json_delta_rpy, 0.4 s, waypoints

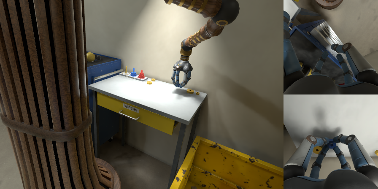R 576 -517 925, 0 0 -100, 87 50 0, 27, tips 0 -21 179, 25 0 178, 0 26 178, -23 0 179. L 398 337 1034, 0 0 -100, -99 14 0, 20, tips 0 14 179, 140 0 161, 0 -26 179, -45 0 179. Base. Camera -623 -560 1342, 88 24 -41, 30 -95 8

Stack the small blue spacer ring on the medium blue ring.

{"right": {"position": {"x": 55.8, "y": 129.8, "z": 38.4}, "rotation": {"roll": 0.0, "pitch": 0.2, "yaw": 0.0}, "grip": 0.07, "thumb": {"thumb_x": 0.0, "thumb_y": 10.4, "thumb_z": -5.6}, "index": {"index_x": -14.4, "index_y": -0.9, "index_z": -7.4}, "middle": {"middle_x": -0.1, "middle_y": -14.0, "middle_z": -7.1}, "ring": {"ring_x": 15.2, "ring_y": 0.0, "ring_z": -8.3}}, "left": {"position": {"x": 0.4, "y": 0.3, "z": -0.1}, "rotation": {"roll": -0.1, "pitch": 0.0, "yaw": 0.0}, "thumb": {"thumb_x": 0.0, "thumb_y": -0.4, "thumb_z": 0.0}, "index": {"index_x": 0.1, "index_y": 0.0, "index_z": -0.1}, "middle": {"middle_x": -0.1, "middle_y": 0.3, "middle_z": -0.1}, "ring": {"ring_x": -0.4, "ring_y": 0.0, "ring_z": 0.6}}}
